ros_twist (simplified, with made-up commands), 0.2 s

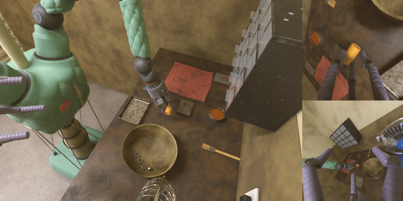R 438 -252 478, 83 55 -7, 54 -83 -12, 102. L 618 144 90, 49 0 -87, -44 -87 -24, 40. Camera 727 -358 767, -22 58 -78, 92 38 2

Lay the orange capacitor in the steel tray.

right_twist: {linear: {x: -0.002, y: 0.000, z: 0.001}, angular: {x: 0.00, y: 0.00, z: 0.00}}
right_gripper: {position: 0.102}
left_twist: {linear: {x: -0.224, y: -0.038, z: 0.010}, angular: {x: 0.00, y: 0.00, z: 0.00}}
left_gripper: {position: 0.031}
